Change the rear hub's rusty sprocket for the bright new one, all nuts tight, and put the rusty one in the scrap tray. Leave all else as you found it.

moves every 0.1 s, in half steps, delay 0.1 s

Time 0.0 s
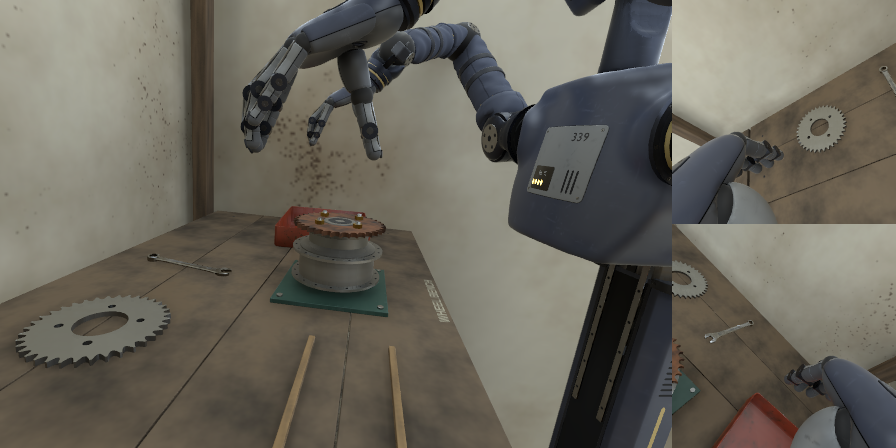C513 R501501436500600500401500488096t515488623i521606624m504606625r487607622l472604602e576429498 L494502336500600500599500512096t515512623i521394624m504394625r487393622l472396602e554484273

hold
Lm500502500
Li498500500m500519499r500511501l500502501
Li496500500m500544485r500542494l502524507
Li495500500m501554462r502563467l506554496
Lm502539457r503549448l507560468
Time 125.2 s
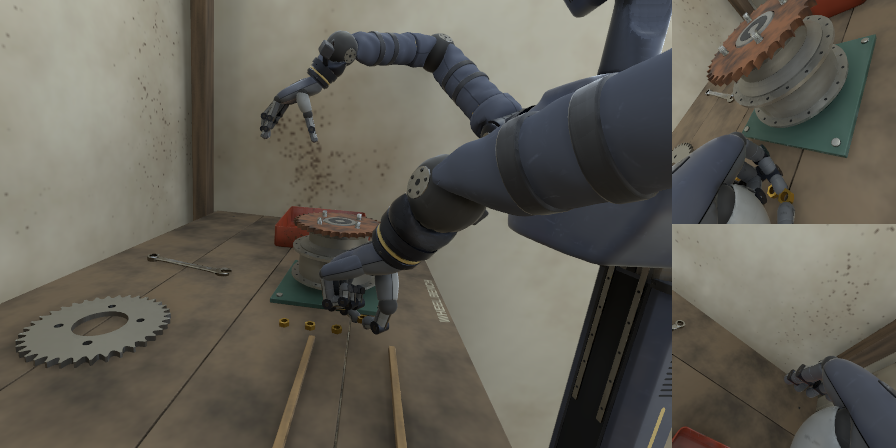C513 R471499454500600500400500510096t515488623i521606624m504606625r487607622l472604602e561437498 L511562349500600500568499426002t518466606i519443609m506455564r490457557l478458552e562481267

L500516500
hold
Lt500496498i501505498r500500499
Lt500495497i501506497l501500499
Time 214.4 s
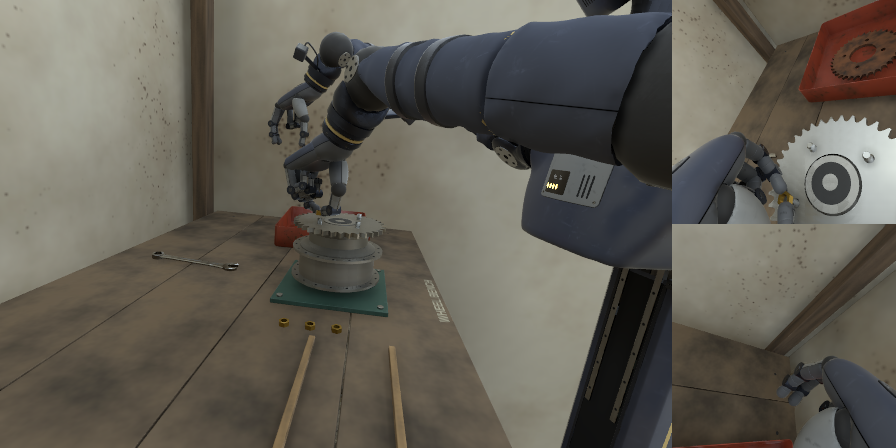C513 R470502459500600500414500551061t515509624i524584625m506585625r490540566l479539559e553455501 L494531380500600500567500426003t518466606i519442608m507455563r490457556l478459551e546493291

L500504500
L499502502
L499502502
L502502501
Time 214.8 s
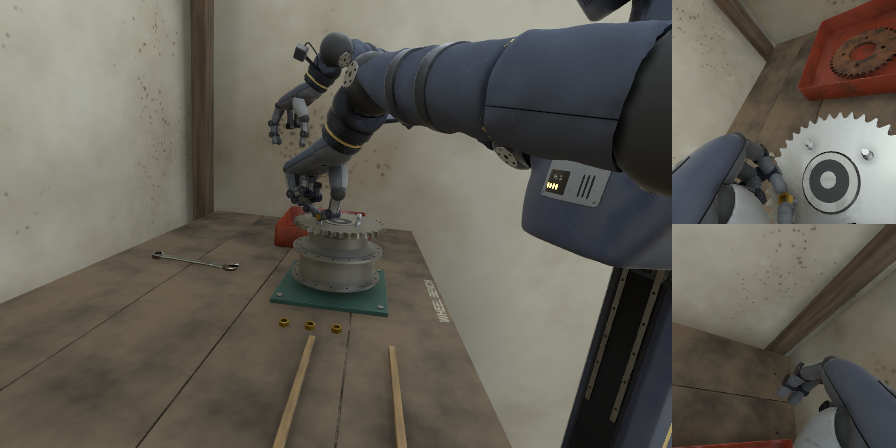C513 R470502459500600500414500551061t515509624i524584625m506585625r490540566l479539559e553455501 L494532381500600500567500426003t518466606i519442608m507455563r490457556l478459551e546493291

hold
L503502500
L503502497
L500502497
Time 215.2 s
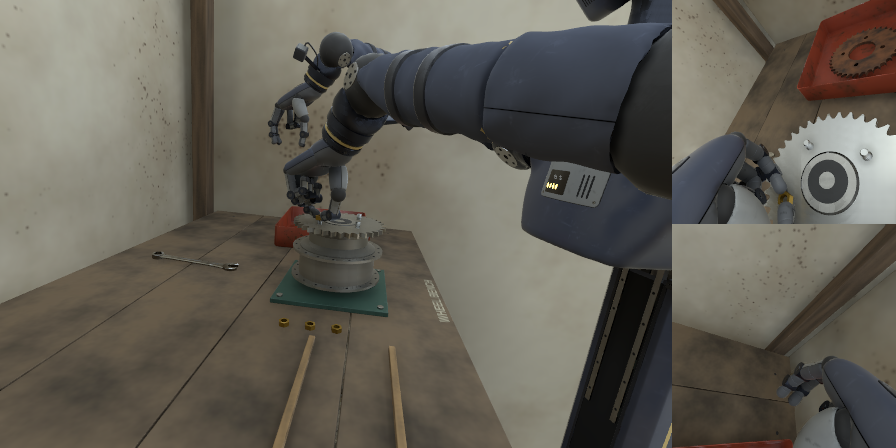C513 R470502459500600500414500551061t515509624i524584625m506585625r490540566l479539559e553455501 L494532380500600500567500426003t518466606i519442608m507455563r490457556l478459551e546493291

L500504500
hold
L500502500
hold
hold
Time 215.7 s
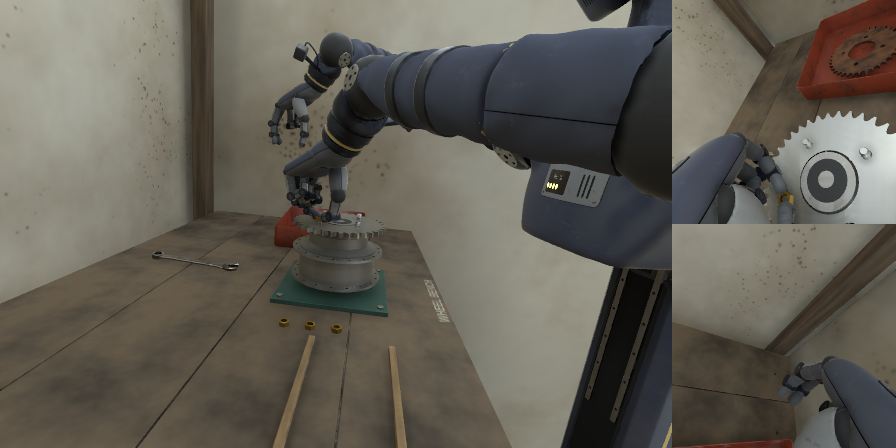C513 R470502459500600500414500551061t515509624i524584625m506585625r490540566l479539559e553455501 L494533381500600500567500426003t518466606i518442608m507455563r490457556l478459551e546493291

Lt500498500i500502499
Lt501500500i500501500
Lt500502500i500498500
Lt500504501i500497500
Lt500504501i500497500
Lt500502500i500497500m500500501
Lt500500499m500501505r500500503l500501504
Li499498500m500502507r500501504l500501503
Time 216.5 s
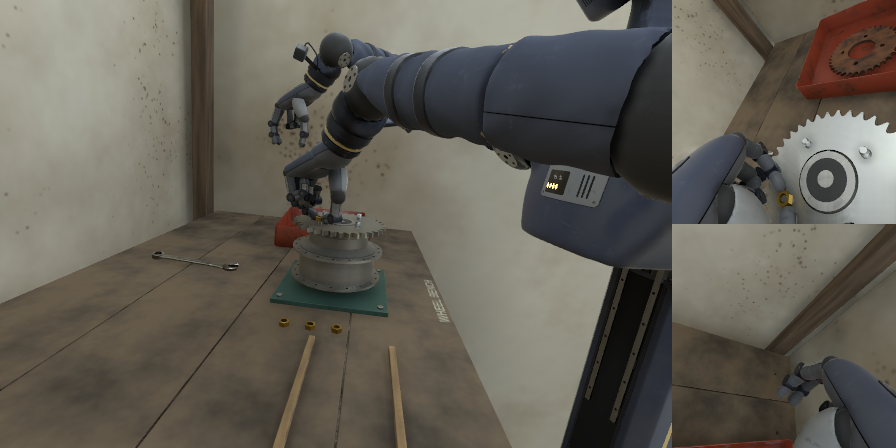C513 R470502459500600500414500551061t515509624i524584625m506585625r490540566l479539559e553455501 L494533381500600500567500426009t518470606i518438608m507455565r490457557l478459552e546493291

L504502493503500503500t499499500m500501507r500502507l500502506
L511504483508500506500m500500506r500501504
L520506488508500506500r500500503l501501504
L531504507r500500502
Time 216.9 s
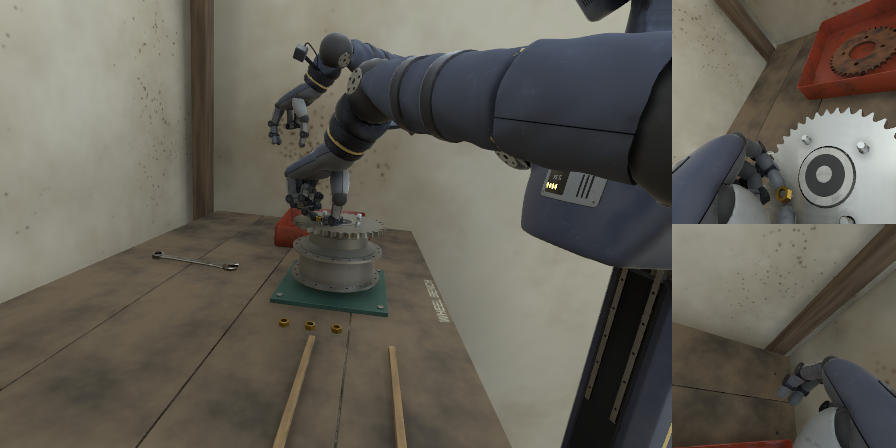C513 R470502459500600500414500551061t515509624i524584625m506585625r490540566l479539559e553455501 L495533379497600503567505426009t517469606i517434609m507456573r490459563l478461558e549495287

L513502521i501505499
L478502523i501507498
L453500510r500501501
L455500489i500500499
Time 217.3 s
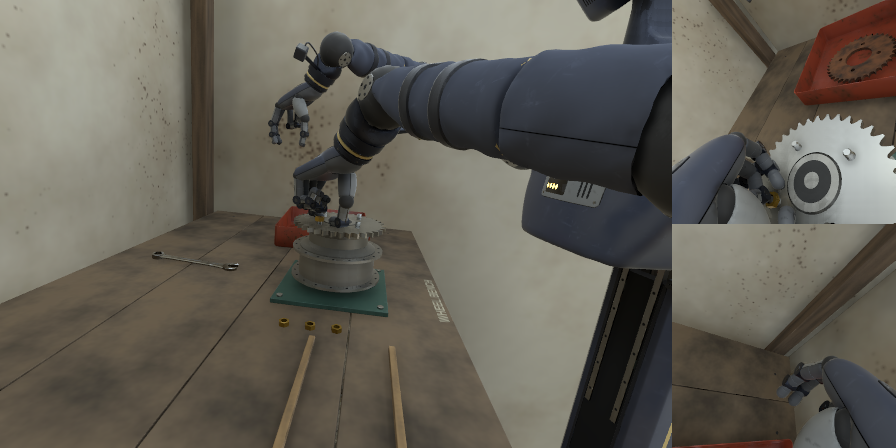C513 R470502459500600500414500551061t515509624i524584625m506585625r490540566l479539559e553455501 L493534383497600504567505426010t519472607i518438608m507456574r490459565l479461559e546496291

L480500473i500499500r500501501
L516504474t495495498
L543504492t499498499e516496477
L545500511e505492494
